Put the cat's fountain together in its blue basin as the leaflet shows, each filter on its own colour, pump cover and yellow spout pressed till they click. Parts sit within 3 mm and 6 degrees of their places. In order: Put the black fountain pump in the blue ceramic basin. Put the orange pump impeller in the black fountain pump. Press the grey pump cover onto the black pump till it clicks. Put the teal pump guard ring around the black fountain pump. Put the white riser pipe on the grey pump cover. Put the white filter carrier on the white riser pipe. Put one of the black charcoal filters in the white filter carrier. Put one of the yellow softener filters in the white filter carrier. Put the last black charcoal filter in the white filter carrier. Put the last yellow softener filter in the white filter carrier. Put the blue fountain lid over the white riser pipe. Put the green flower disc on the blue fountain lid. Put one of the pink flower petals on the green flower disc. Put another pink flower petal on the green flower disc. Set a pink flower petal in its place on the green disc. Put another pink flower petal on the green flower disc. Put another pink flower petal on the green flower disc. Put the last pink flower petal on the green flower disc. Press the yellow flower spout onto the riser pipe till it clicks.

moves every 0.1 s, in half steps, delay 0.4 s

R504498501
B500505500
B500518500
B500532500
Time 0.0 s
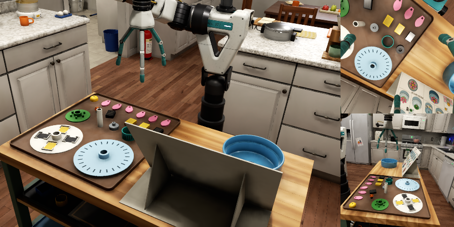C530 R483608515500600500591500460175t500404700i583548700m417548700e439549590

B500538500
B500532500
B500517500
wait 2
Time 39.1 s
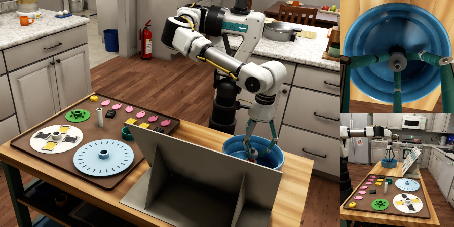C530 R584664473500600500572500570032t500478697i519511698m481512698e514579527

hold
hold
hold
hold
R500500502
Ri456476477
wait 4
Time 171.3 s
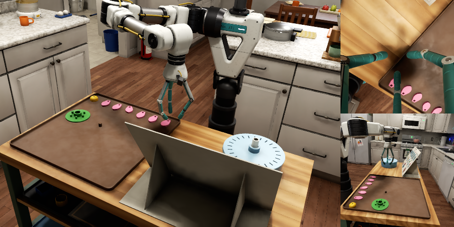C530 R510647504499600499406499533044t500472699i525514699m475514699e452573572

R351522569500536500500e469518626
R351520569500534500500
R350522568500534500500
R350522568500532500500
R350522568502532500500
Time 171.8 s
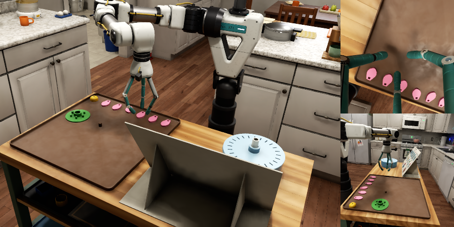C530 R480651517500600500417500556044t500472699i525514699m475514699e440578597

R351520569501530502500
R353518569501528502500
R356516568500524502500
R365514564500520502500
R381516556500516500500
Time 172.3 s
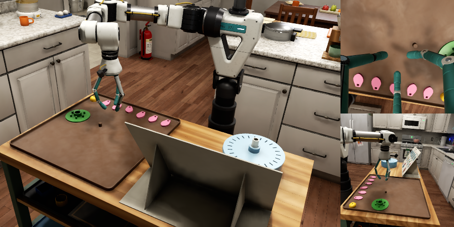C530 R451656530500600500432501573044t500472699i525514699m475514699e437582618

R405520545500512502500e502506527
R430528532500508502500e501500515
R457528523e501502506
R479524511
R493516504
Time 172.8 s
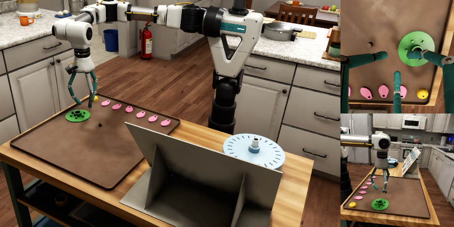C530 R423660542501600500444500583044t500472699i525514699m475514699e437585631

hold
hold
hold
hold
hold
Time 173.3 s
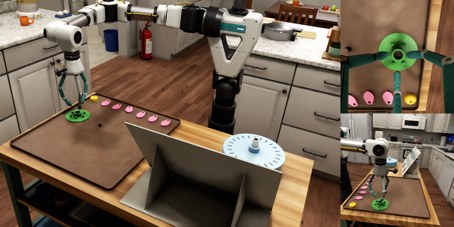C530 R413665546500600500447500585044t500472699i525514699m475514699e437585633

hold
R504496501
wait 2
R504506501
R502518500
R501536502
R502546500
R501544502
R504534501
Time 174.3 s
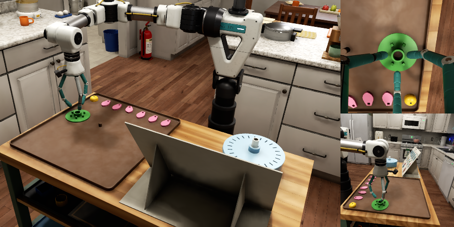C530 R413666547500600500447500585044t500472699i525514699m475514699e437585633

R504520501
hold
hold
hold
hold
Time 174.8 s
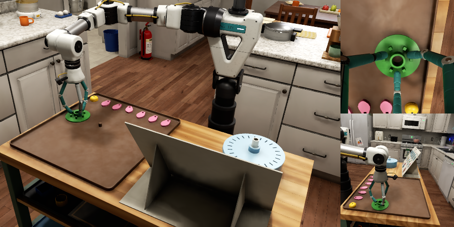C530 R413674547500600500447500585044t500472699i525514699m475514699e437587632

Rt500501500i499499500m502499500
Rt500507500i494496500m507496500
Rt500511500i491494500m509494500
Rt500501500i497499500m503498500
Rt500506498i490494497m510494497
Rt500514495i481489493m519490493
Rt500518494i477487490m523487490
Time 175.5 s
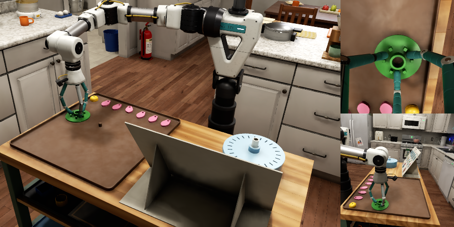C530 R413675547500600500447500585038t500474699i523513699m478513699e437587632

Ri477487491m522488491
Rt500516495
Rt500513497i481488493m518491494
Rt500510497i485490494m514493495
hold
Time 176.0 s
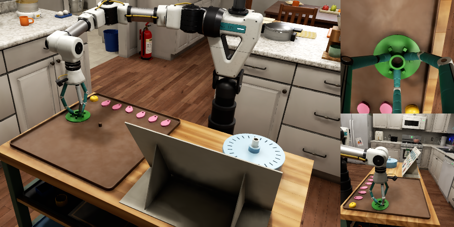C530 R413675547500600500447500585027t500480698i518510699m483509699e437587632

hold
R502486500t500511497
R504472501
R513450497
R529434491500498500500
R564434474
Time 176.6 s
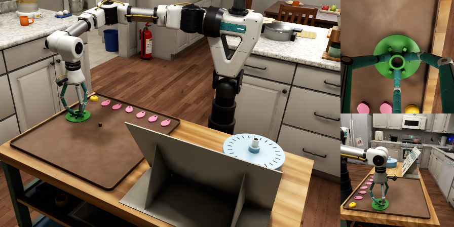C530 R413675547500600500447500585027t500479698i518510699m483509699e437587632

R599444458500494500500
R629460445498492500500
R647468439498490500500e496488456
R653470438497490497500e497484446
R657470437497488497500
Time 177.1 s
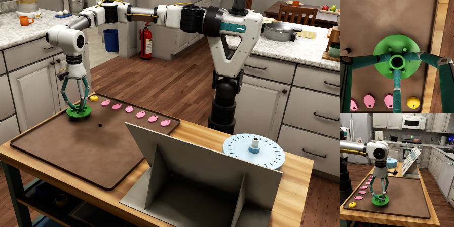C530 R416667545500600499447500585027t500479698i518510699m483509699e437586632

R658468436497488497500
R657466437496486499500
R657466437496486499500
R657466437496486499500e510480408
R657466437495484497500e516478401
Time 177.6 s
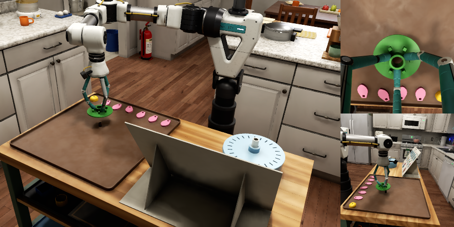C530 R443660534500600498442502581027t500479698i518510699m483509699e437583624

R656466435495484497500e521478398
R655466437494484499500e529478390
R656468435494484499500e534476385
R658468436494482499500
R658470436494482499500
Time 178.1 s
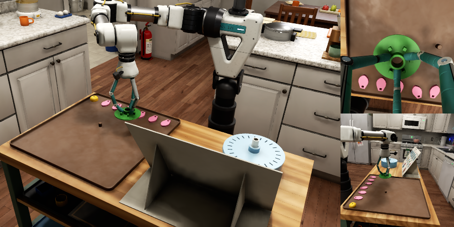C530 R473654521501600495434504575027t500479698i518510699m483509699e438579606

R658470436494484499500
R657472437494484499500
R657472437494484499500e580478384
R657472437494484501500
R658472436494484501500
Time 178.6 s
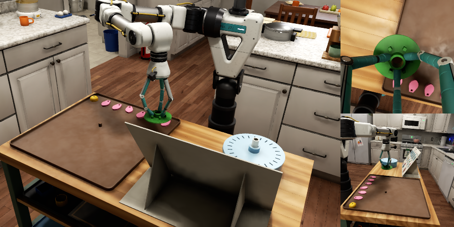C530 R503648508502600492426507567027t500479698i518510699m483509699e446574582

R660472436494486501500
R658474436494486499500
R658474436494488499500
R657476437496488499500
R655480439496488501500e623486425
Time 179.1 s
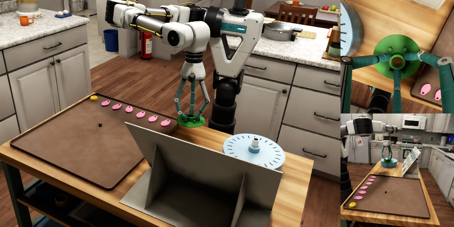C530 R532643495503599489419509559027t500479698i518510699m483509699e462570559

R644484442496490501500i485489494m515494495
R630492449496492501500
R605504458496494499500
R580516468i484490494m513492495
R550524481
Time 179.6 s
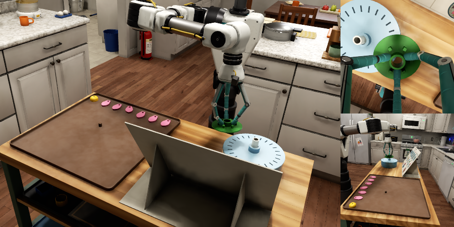C530 R563639482504599488415510551027t500479698i518510699m483509699e486567540

R527524490i482490494m514492495
hold
R506508501498500500500t500512497i482489493m516492494
hold
hold
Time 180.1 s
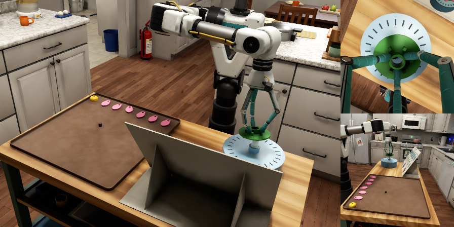C530 R582640474505599486413511548027t500479698i519510699m484510699e504568532

hold
R502498500
Rt500511497i484490494m513493495
hold
hold
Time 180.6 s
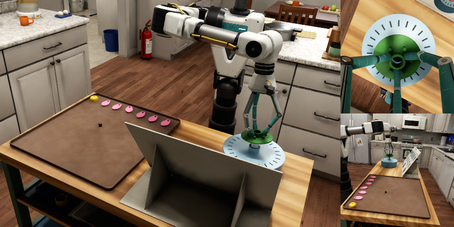C530 R584643474505599486413511548027t500479698i518510699m484510698e505569531

R502500500
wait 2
R501500502
R501504504498500501500
R501508506
R501510504
R501508502
R504506499
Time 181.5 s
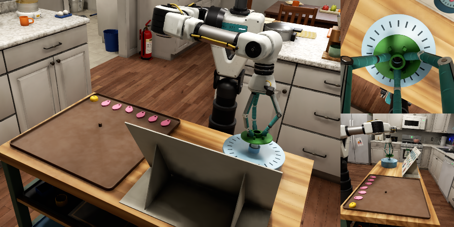C530 R583643473505599485413511548027t500479698i518510699m484510698e504569531

R505502497
R505500495
R505500495
R505502497
R504504499
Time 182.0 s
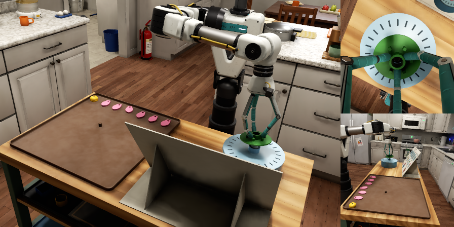C530 R583645474505599484413511548027t500479698i518510699m484510698e504570531

R504506499505500503500m513492496
R505508497513500505500
R505508495521500507500
R505508495525500508500
R505504497519500507500
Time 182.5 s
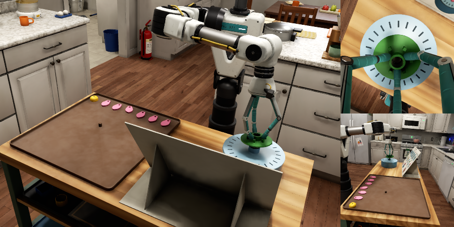C530 R584645473504599485413511547027t500479698i518510699m484510698e505570531

hold
hold
hold
hold
hold
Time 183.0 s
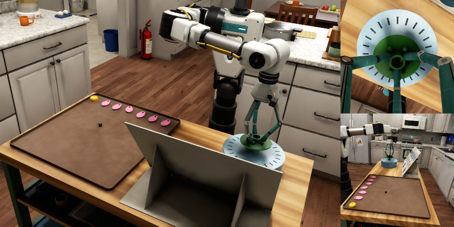C530 R584647473500600497412501548027t500479698i518510699m483509699e512572529

R502502500
R502506500
R502510500
R501512502
R501512502
R501510502
R502510500
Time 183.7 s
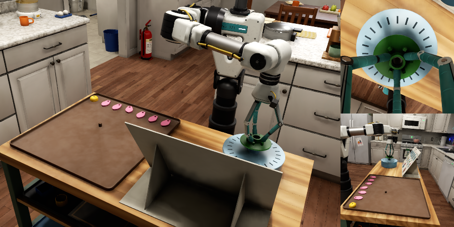C530 R584648473500600498412501548027t500479698i518510699m483509699e513573528

R502508500
R504508501
R503506503
R503504503
R501502502
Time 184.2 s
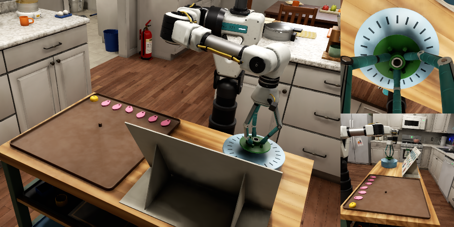C530 R584650473500600498412501548027t500479698i518510699m483509699e513574528

hold
hold
R502500500t501510497i483490493m514494495
Rt501508498i487492496m510495497
Rt500503499i496497499m504498499
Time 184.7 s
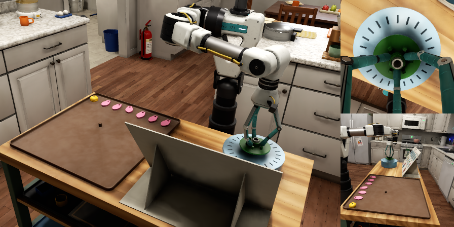C530 R584651473500600498412501548027t500479698i518510699m483509699e513575528

Rt500499500i501500500m499500500
Rt500499500i501500500
Rt500498500i502501500m499501500
Rt500498500i502501500m498501500
Rt500496500i504502500m495503500
Ri504502500m495503500
Rt500497501m496503500
Rt500498501i501501500
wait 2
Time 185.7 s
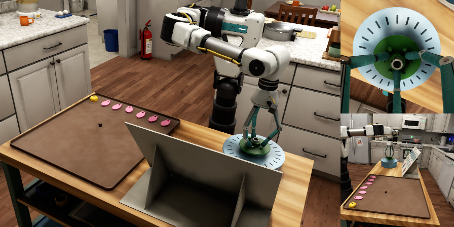C530 R584652473500600498412501548036t500475698i522512699m479511699e513575528

R501488502t500498500i502501500m499501500
R501474502
R494452507t500499500
R484440517
R458446537500496500500
R432464558502492500500
R404490580502488500500
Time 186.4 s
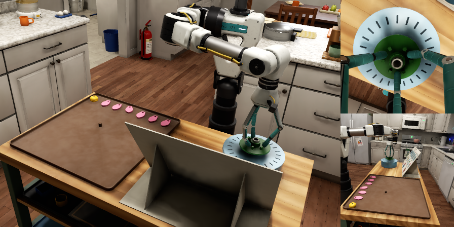C530 R584651473500600498412501548046t500470699i526515699m474515699e513574528

R387508592502484500500
R376520602502480500500
R374526605502478500500
R371528607502476500500e364512586
R373530607504474501500
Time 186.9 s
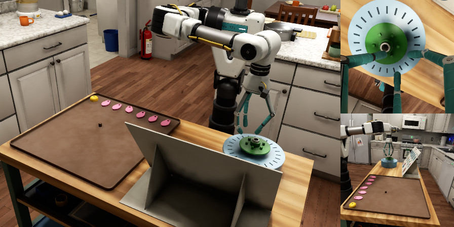C530 R575643480500600498411501545047t500470699i526515699m474515699e502569532

R373530607504472501500
R375532606504472501500
R374534605502472500500
R375536606502472500500
R375536606502474500500e403526643
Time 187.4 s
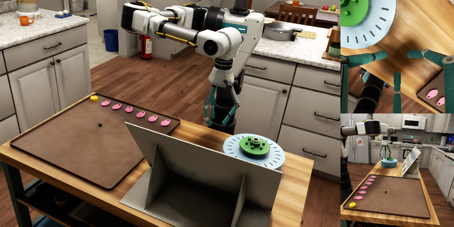C530 R550647499500600498405501532047t500470699i526515699m474515699e474571547

R376538604503474503500
R376536604503476503500
R381534601502478500500
R389532594502482500500
R401532585502486500500
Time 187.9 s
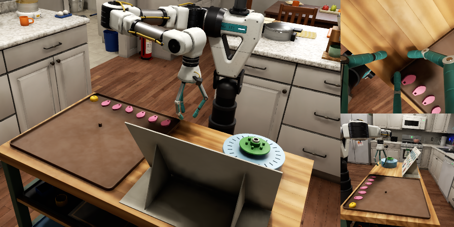C530 R524654519501600498401501514047t500470699i526515699m474515699e452577571

R422534567501490502500
R443538550501492502500
R466536531
R484530517
hold
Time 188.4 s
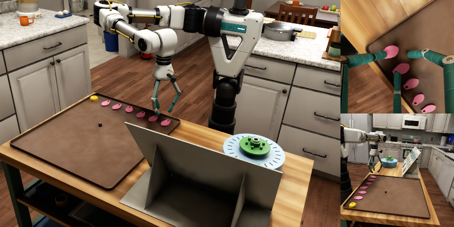C530 R501661538501600499400501500047t500470699i526515699m474515699e439582601

hold
hold
hold
R502508500
R502518500e498504508
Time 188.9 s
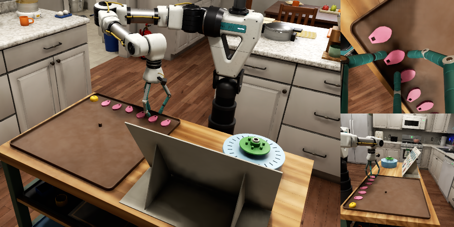C530 R493668544500600500400500496047t500470699i526515699m474515699e437585612

R501532502e499504506
R501540502
R503538503
R504530501
R504518501
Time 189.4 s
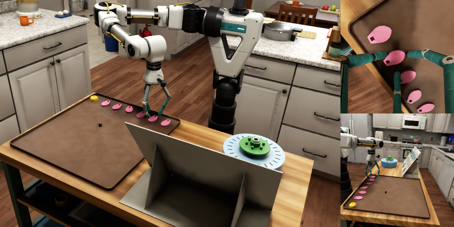C530 R493670544500600500400500496047t500470699i526515699m474515699e437586612

hold
hold
hold
hold
Rt500505500i496498500m504497500
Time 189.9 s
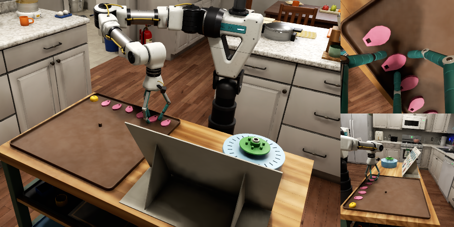C530 R493677544500600500400500496047t500470699i526515699m474515699e437587611

Rt500510500i491495500m509495500
Rt500503499i496498499m504497499
Rt500506498i491495498m509495498
Rt500510497i487493496m513492496
hold
R502498500m512493496
hold
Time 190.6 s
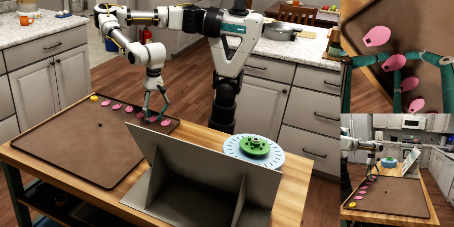C530 R493677544500600500400500496036t500475699i522512699m479512699e437587611

hold
R502486500
R504472499
R512448493500502500500
R523428483500504500500
R550424457500512500500
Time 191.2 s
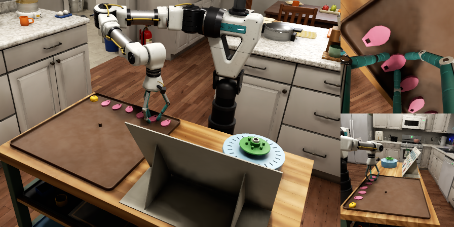C530 R493677544500600500400500496034t500477699i520512699m480512699e437587611

R577430430500522500500
R601442407500532500500e537468357
R614452394502542500500e549468343
R622456390500548500500e564470341
R624456388500554500500e572474349
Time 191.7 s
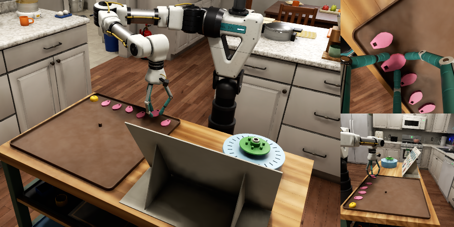C530 R497666541500600500400500500034t500477699i520512699m480512699e438585608

R624456388498556500500i489492497e585474356
R624454388498560500500e590472368
R624456390498560500500
R624460390498562500500
R624462388498560500500
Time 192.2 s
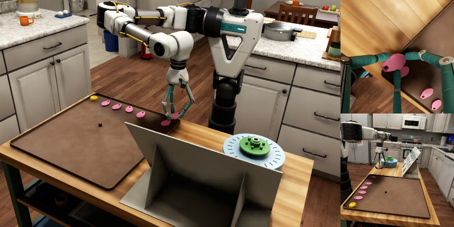C530 R518657520500600501404500529034t500477699i520512699m480512699e448578577

R624462386498558500500
R624462388498554500500
R621464392498550500500t500508498i488494496m511492496
R613468400498542500500
R602476410498534500500
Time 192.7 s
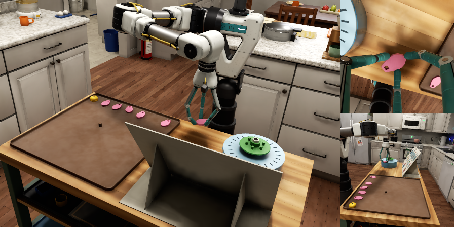C530 R541650498500600501423499564034t500476699i521511699m480512699e468573552

R584492426498522500500
R565508444498514501500
R542518465
R523522483
R510516494
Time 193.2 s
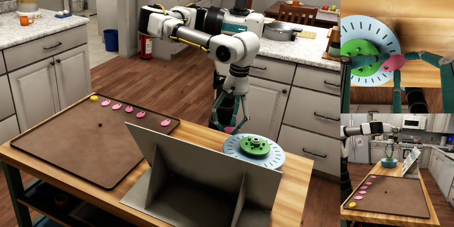C530 R563644478500600501446499584034t500476699i520511699m479511699e493571536

hold
R504502501498500500500
hold
hold
R502498500
